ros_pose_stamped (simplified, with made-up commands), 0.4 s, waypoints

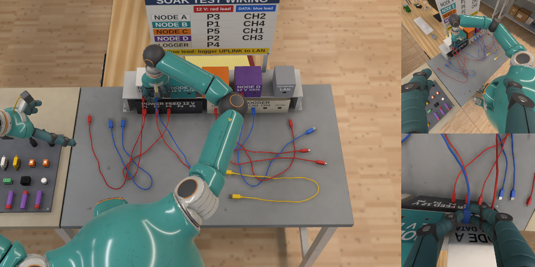R 520 -314 1008, 5 6 -100, 28 96 8, 7, tips 0 -15 144, 12 9 146, -12 9 146. L 293 29 1414, 19 -60 -78, -95 -30 0, 126, tips 0 75 145, 12 -74 147, -12 -74 147. Base. Camera -440 -32 2433, 45 -22 -86, -46 -89 -2
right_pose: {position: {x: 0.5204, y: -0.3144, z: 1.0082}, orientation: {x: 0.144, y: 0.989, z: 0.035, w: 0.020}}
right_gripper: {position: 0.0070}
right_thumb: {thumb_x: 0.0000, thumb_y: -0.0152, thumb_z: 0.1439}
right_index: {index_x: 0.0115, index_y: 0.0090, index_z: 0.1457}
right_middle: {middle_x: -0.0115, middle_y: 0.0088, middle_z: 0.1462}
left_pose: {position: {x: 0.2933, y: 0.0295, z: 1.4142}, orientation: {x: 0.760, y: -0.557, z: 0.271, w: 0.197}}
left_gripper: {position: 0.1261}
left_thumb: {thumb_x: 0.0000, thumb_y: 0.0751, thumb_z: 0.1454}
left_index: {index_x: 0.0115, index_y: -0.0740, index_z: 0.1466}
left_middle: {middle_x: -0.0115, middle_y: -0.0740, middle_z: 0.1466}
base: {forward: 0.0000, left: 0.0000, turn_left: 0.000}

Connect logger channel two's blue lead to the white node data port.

right_pose: {position: {x: 0.5166, y: -0.3125, z: 1.0207}, orientation: {x: 0.146, y: 0.988, z: 0.034, w: 0.025}}
right_gripper: {position: 0.0267}
right_thumb: {thumb_x: 0.0000, thumb_y: -0.0229, thumb_z: 0.1452}
right_index: {index_x: 0.0115, index_y: 0.0221, index_z: 0.1466}
right_middle: {middle_x: -0.0115, middle_y: 0.0217, middle_z: 0.1462}
left_pose: {position: {x: 0.2952, y: 0.0286, z: 1.4140}, orientation: {x: 0.760, y: -0.557, z: 0.271, w: 0.197}}
base: {forward: 0.0003, left: -0.0002, turn_left: 0.000}
